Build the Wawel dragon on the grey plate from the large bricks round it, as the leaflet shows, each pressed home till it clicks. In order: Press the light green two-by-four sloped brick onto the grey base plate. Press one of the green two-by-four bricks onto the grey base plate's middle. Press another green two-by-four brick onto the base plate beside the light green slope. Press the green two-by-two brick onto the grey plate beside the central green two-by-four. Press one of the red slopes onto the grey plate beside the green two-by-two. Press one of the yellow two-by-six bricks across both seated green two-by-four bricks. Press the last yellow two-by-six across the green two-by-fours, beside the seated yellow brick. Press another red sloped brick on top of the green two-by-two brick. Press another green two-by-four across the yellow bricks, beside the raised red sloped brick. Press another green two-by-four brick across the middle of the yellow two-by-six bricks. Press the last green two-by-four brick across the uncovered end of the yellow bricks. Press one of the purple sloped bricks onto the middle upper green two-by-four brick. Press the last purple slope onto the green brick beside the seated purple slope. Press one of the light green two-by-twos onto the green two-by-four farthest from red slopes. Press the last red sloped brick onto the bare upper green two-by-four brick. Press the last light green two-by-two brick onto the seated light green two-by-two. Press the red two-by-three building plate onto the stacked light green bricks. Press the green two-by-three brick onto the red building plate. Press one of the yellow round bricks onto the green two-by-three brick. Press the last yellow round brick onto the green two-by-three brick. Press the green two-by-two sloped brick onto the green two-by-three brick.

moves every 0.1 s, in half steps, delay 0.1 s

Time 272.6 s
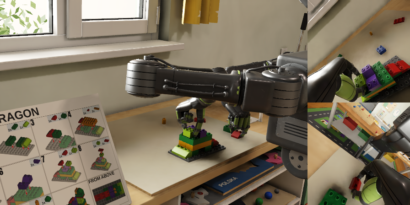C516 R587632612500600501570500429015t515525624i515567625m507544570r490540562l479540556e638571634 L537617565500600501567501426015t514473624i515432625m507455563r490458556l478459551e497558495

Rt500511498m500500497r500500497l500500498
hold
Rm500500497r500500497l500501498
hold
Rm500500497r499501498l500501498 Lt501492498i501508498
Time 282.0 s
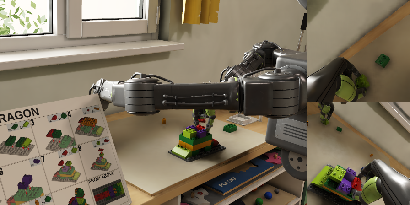C516 R547616576497600500436498577016t515525624i515568625m507545563r490543556l478542551e607559621 L451634577500600500573500431016t515475624i515434625m507456564r490459557l479460552e497568492

R503478500t500495500i500505500 Lr500499499l500499499
R504466499496500495500t500491500i500509500m500499505r500498504l500498503
R508464493489500491500t501493500i500506500m500498507l500499503
R520470480483496483500m500498508r500498507l501498506
R531480468480492477500m500500506r500500504l500499502
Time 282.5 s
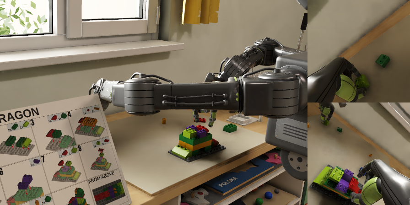C516 R549609575502600494436505577028t515517624i515577625m507543568r490541559l478541553e607557621 L451634577500600500573500431016t515475624i515434625m507455563r490458556l478459551e497568492

R524496476487494485500m500501504r500500504l501498503
R509508489495498494500r500500502l501499503
R503512497m500500502r500500502l501500504
R503512500r500500502l500500502
R503516500l500500501
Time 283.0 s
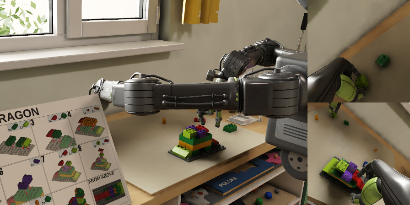C516 R552610570512598487435517574029t515516624i515577625m507543574r490541565l479539559e607558621 L451634577500600500573500431016t515475624i515434625m507455563r490458556l478459551e497568492

R503520500r500499501
R504526499i500502500
R504530499i500504501
R506528498
R508524493i500507502
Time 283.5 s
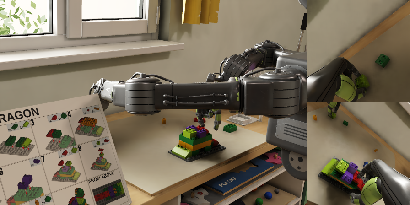C516 R552612571509599488435514574027t515516624i515572624m507543574r490540566l479539559e608559621 L451634577500600500573500431016t515475624i515434625m507455563r490458556l478459551e497568492

R509514492i500508502
R509500492i501509503
R509486495i501509502e501488502
R506474498e501480502 Le500494503
R503478500i500502500
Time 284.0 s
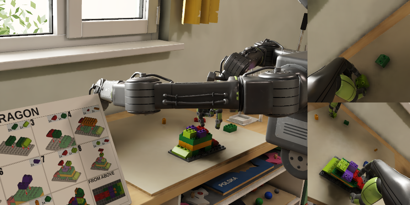C516 R553610570511599488435517574031t515516624i515581626m507543574r490540566l479539559e607558621 L451634577500600500573500431016t515475624i515434625m507455563r490458556l478459551e497568492

Ri500497499
Ri500495499
Lt502488497r499499499l500499500
hold
Rt499498501i499504501
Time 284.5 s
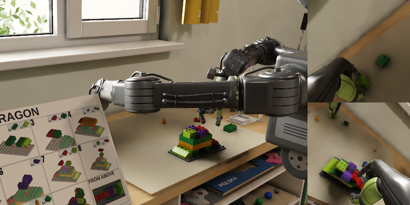C516 R553608570511598487435517574030t515516624i516578625m507543574r490540566l479539559e607556621 L451634577500600500573500431016t516475624i515434625m507455563r490457556l478458551e497567492

Rt499489501i499513501
Rt500479500i500519500
Rt501478499i501523498
Rt501482497
Rt500491498
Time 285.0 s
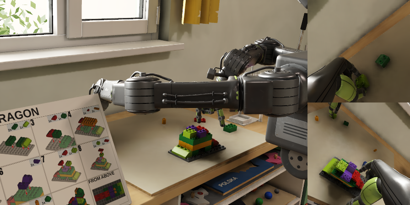C516 R553608570511598487435517574063t515494625i515601625m507543574r490540566l479539559e607556621 L451634577500600500573500431016t516475624i515434625m507455563r489457556l478458551e497567492

Ri500502499
hold
hold
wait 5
R503492513500504500500t500502501i499497502 L504484499
R505490530503508500500t500511501i499482498 L510472499501504502500
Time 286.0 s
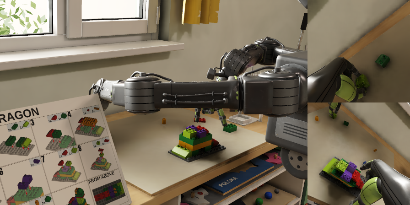C516 R553608570511598487435517574071t515488623i516605623m507543574r490540566l479539559e607556621 L451634577500600500573500431016t516475624i515434625m507455563r489457556l478458551e497567492

R506496556503516500500t500512501i500482496 L529462497501514502500
R508506577506522500500t500513501i500485492 L550460494500526500500
R510514597506528500500i501488485 L570456490500538500500
R510518610507532502500i501490488 L589456487500548500500
R511522614508532501500t500500497i501497492e551506525 L600458485500554500500e498478454
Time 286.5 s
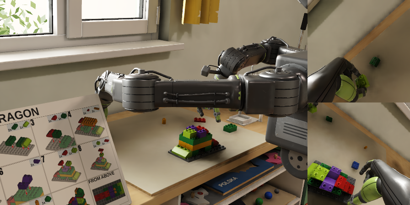C516 R554609590509599489450514586042t515504626i516579612m507543574r490540566l479539559e619558628 L462624576499600500556501417016t516475624i515434625m507455563r489457556l478458551e496563481

R511524617508532501500t500504493i500498498e547506521 L606462485499558498500e500482463
R511526614507532502500t500510486e540512516 L606464485499560498500
R511528614508534503500t500512484e535516513 L609466486499560498500
R510530616508534503500t500509491i500498499e529516509 L609468486500560500500
R510532613508532503500t500504502i501493498m500500498r500500499l500500499e518514506 L609470486500560500500
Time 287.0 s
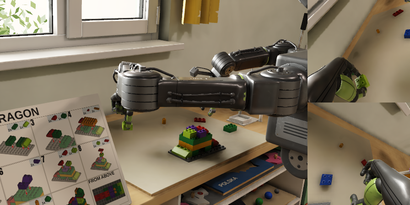C516 R556616618505600492475509597031t516514613i516576608m507543574r490540566l479539559e628560632 L487615572499600500511500401016t516475624i515434625m507455563r489457556l478458551e496560473

R510534610508530503500t501501497i500501500m499501500r500500501l500501500e514514504 L609470486499560498500
R511534602508530503500i500502501l500500501 L610472484499560498500
R508530586508526503500m500500501r500500501l500500501 L609472486499560498500
R506532566507518505500t499498500i500499500 L609478486499560498500
R504528541505512503500t500501500i499500500 L599480486499554498500
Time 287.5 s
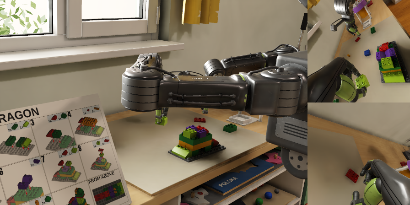C516 R558625646502600498503502600027t517518607i516575608m506544574r490540567l478539560e632564633 L515608568499600501458500409016t516475624i515434625m507455563r489457556l478458551e496559473

R505520525504508502500t500501500 L585484488499546498500
R501510510i500501500 L566492491500536500500
R501502502 L547500494500526500500e498498523
R500498497500500500500 L527508495499514498500
L509514498
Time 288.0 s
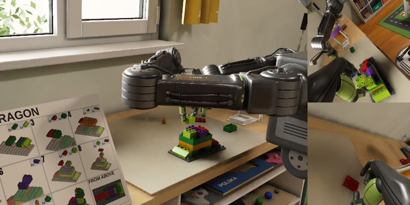C516 R558630653500600500509500600026t516518607i516575608m506543574r490540567l478539560e632567633 L535605565500600501427500432016t516475624i515434625m507455563r489457556l478458551e496559479

L502514499t500488498
L500508500500500500500
hold
hold
hold
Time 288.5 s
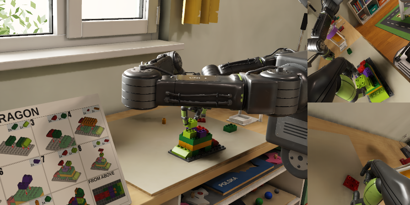C516 R558630653500600500509500600026t516518607i516575608m506543574r490540567l478539560e631567633 L537608565500600500425500434016t515476624i515434625m507455563r489457556l478458551e496560480

hold
L502500499
L500500497
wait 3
L503500500
L504502502501500502500
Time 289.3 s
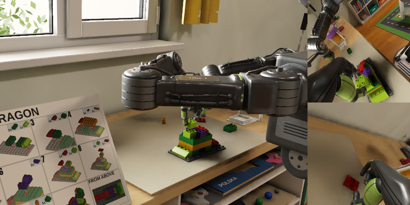C516 R558630653500600500509500600026t516518607i516575608m506543574r490540567l478539560e631567633 L536609565500600500425500434016t515476624i515434625m507455563r489457556l478458551e496560480

L504506502
L503508500
L502508499
L502506499
L502506499
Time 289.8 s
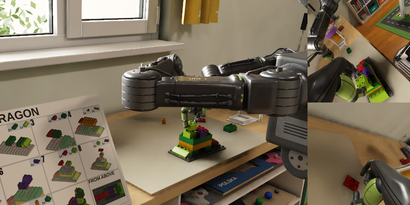C516 R558630653500600500509500600026t516518607i516575608m506543574r490540567l478539560e631567633 L537611566500600500425500434016t515476624i515434625m507455563r489457556l478458551e496561480

L502504499
L502506499
L502506499
L502502499
hold
hold
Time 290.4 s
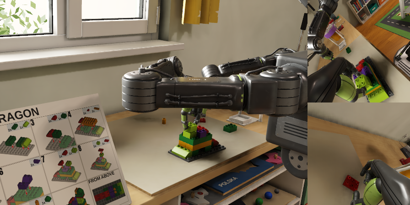C516 R558630653500600500509500600026t516518607i516575608m506543574r490540567l478539560e631567633 L537612566499600501425500434016t515476624i515434625m507455563r489457556l478458551e496562480

L502500499t501494499i501506499
L502496499t499500500i500500501
L502488499t500502500i500498500
L502476499498500501500t500504500i500496500
L500466497495498507500t500509500i500491499m500501503r500501502l500501501
R502496499 L498464494491500511500t500507500i500490500m500501506r501503503l501502505
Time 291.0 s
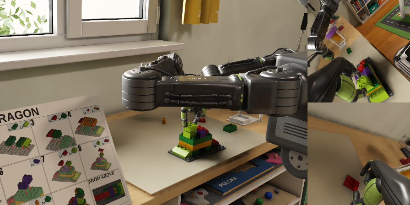C516 R558630653500600500509500600026t516518607i516575608m506543574r490540567l478539560e631567633 L536608565498600499426497433023t515480625i515429626m507456563r489457556l478458551e496560481

L483474480485500516500t500504500i500494500r500502506l500501503
L470486471483500517500m499500506r500501504l501502506e500472497
L475500477489500512500m499500506l501501504e500482494
L489508491r500499504
L500512497l501500502
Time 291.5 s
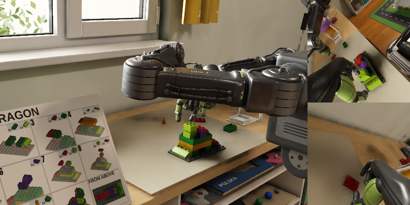C516 R558630653500600500509500600026t516518607i516575608m506543574r490540567l478539560e631567633 L531605560487599489426483435030t515484625i515423626m506457573r490460562l478461558e496554481

L503512500r500500502
L503516500r500500502l500500501
L502520499
L500528497r500501501
L499532498i499497501
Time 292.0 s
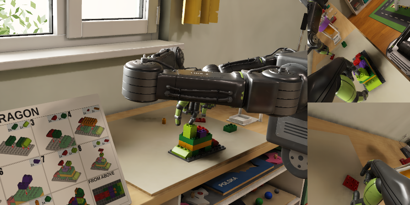C516 R558630653500600500509500600026t516518607i516575608m506543574r490540567l478539560e631567633 L532608561488599490426484434028t515484625i515425625m506456574r490459566l478461559e496556481

L496530495
Li499493502
L492516491i499491502
L492502491i499490502
L493488492i499490501
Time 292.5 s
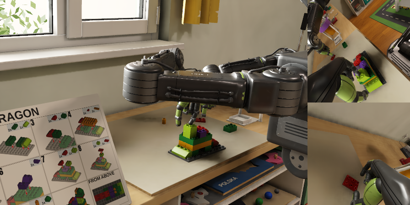C516 R558630653500600500509500600026t516518607i516575608m506543574r490540567l478539560e631567632 L532608561489599491426485434028t515484625i515426625m506456574r490460566l478461559e496557481

L499478496
L503478497i500498500
Li500503500
Li501505500
hold
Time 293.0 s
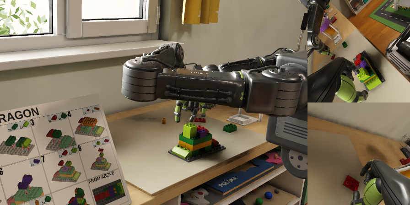C516 R558630653500600500509500600026t516518607i516575608m506543574r490540567l478539560e631567633 L531605560487599489426483435031t515484625i515420626m506456574r490460566l478461559e496555481

R500500500
R500504500
R498510501
R500518500
R502524499
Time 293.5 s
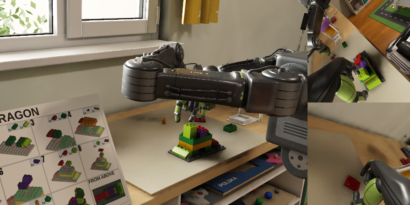C516 R557632653500600500509500600026t516518607i516575608m506543574r490540567l478539560e631567632 L531605560487599489426483435030t515484625i516422626m506456574r490460566l478461559e496555481

R502524499
R500520500
R502516499
R502512499
hold
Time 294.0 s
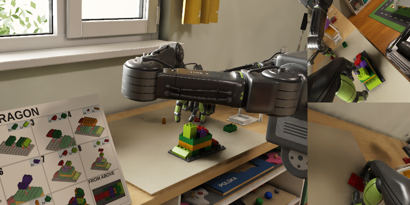C516 R558638653500600500509500600026t516518607i516575607m506543574r490540567l478539560e630571632 L531605560487599489426483435030t515484625i516422626m506456574r490460566l478461559e496555481

R502502499
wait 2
Rt500505500i500495501
R502500499
hold
Ri501495500
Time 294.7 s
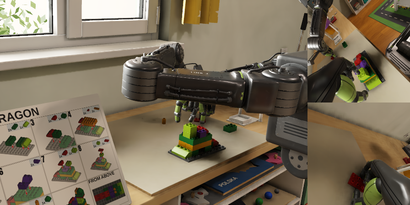C516 R557638653500600500509500600020t516522607i517571607m506543574r490540567l478539560e630571632 L531605560487599489426483435030t515484625i516422626m506456574r490460566l478461559e496555481

Ri501495500
Rt500496500i501495500
Rt501499500i499500500
Rt501503499i500499499m500500499r500500499l501500499
Rt501508498i501496498m500500497r500500497l501500497
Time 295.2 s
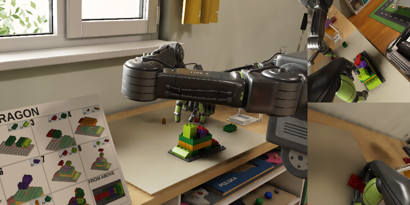C516 R557638653500600500509500600019t517521606i517567607m506543574r490540567l478539560e630571632 L531605560487599489426483435030t515484625i516422626m506456574r490460566l478461559e496555481

Rt500508498i501493498
Rm500500497r500500497l501500497
R503500500t500507498i501492498m500500497r500500497l501500497
Rm500500497r500500497
Rm500500497r500500497l500500498
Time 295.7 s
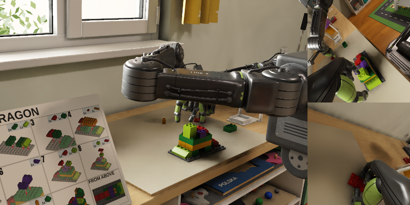C516 R557638653500600500509500600016t517525606i517567607m506543570r490540562l480539556e630571632 L531605560487599489426483435030t515484625i516422626m506456574r490460566l478461559e496555481

Rm500500497r500500497l500500498
hold
Rm500500497r500501497l500501498
hold
hold
Rm500501498r499501499l500501499 L494492500501492502500t500497499i500503499
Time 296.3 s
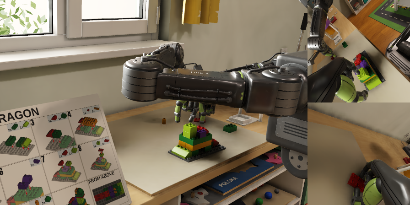C516 R557638653500600500509500600015t517525607i517567607m506544565r491541558l479540552e630571632 L531605560487599489426483435030t515484625i516422626m506456574r490460566l478461559e496555481

R502500499 L483488499500482503500t500491499i500509499m500500499r500499499l501500499
R502490499 L468492496500468503500t500497500i500504500m501500500r500499500l501500500
R500476494m500501499r500501499l500501499 L455502497501454502500t500492499i500509499m500500498r500500498l500500498e501492465
R496462477500494500500 L442508494503440503500t500503500i500496500m500500501r500500501l500500501
R489454454500488500500 L434512494502432506500
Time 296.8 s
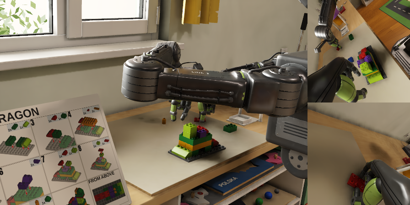C516 R557636653500600500509500600016t517525607i517567608m506545563r490542557l478541551e630570632 L524605560489598486443482420021t515478624i516429625m506456573r490460565l479461559e496554476

R483452431500482500500 L431514493505428506500
R478452413500476500500 L430516492505428506500
R476454399500472500500e476478494 L430518492505428506500i499500500
R475454395500472500500e468476490 L431518493507428505500
R475458395498472501500e463478487 L431518493507428505500
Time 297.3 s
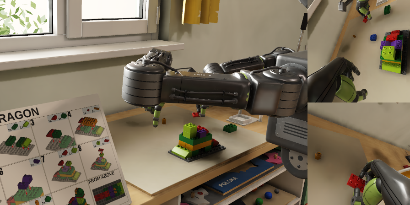C516 R553624633500600501491499600016t517525607i517567608m506545562r490542556l478542551e628565632 L506609558494598484505484401025t515481624i515425625m506456574r490460566l479461560e497554467

R474460393497472500500 L431522493507426505500
R474462393499472498500 L431522493507428505500e498504504
R473464392500472500500 L431522493510428505500
R476466392500470500500 L433522492510428505500
R476466392498470501500i502491496r500501500 L434526494510428505500
